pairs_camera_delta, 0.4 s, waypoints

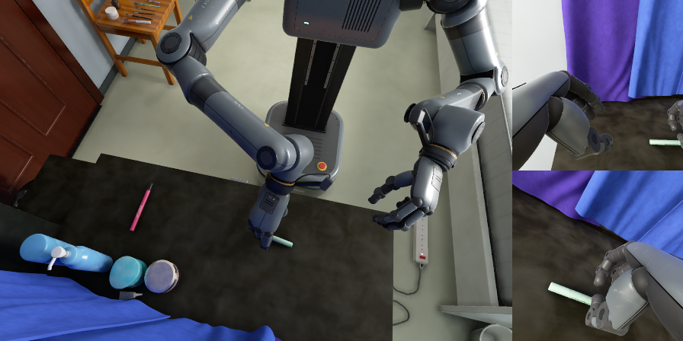R 34 150 675, 1 55 84, -54 71 -46, 4, tips 18 31 106, 25 60 107, 6 43 71, -13 40 63. L 256 80 577, -66 50 57, 2 -74 67, 32, tips 17 -22 123, 26 -71 125, 6 -71 125, -13 -40 67. Camera 1462, 0 -43 -90

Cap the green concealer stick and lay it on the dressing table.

R: position x=-2 y=-47 z=-15 rotation rx=-13.4 ry=+0.8 rz=-0.3 grip=+5 thumb thumb_x=-1 thumb_y=-3 thumb_z=+2 index index_x=+0 index_y=+4 index_z=+3 middle middle_x=+0 middle_y=+0 middle_z=+3 ring ring_x=+0 ring_y=+0 ring_z=+2 | L: position x=+0 y=+0 z=+0 rotation rx=+0.1 ry=+0.0 rz=+0.3 grip=+1 thumb thumb_x=+0 thumb_y=+0 thumb_z=+0 index index_x=+0 index_y=+0 index_z=+0 middle middle_x=+0 middle_y=+0 middle_z=+0 ring ring_x=+0 ring_y=+0 ring_z=+0
